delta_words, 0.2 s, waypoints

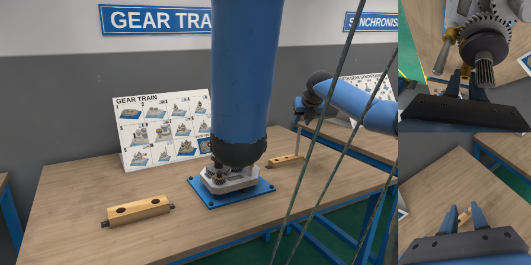R 392 315 957, 7 77 64, 99 0 -11, 33. L 178 325 810, 45 83 33, -58 -1 82, 24. Base. Camera 493, 0 35 94, 100 1 0

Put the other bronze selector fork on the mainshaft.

R right 0 L right 0 tipaway 0 open 11
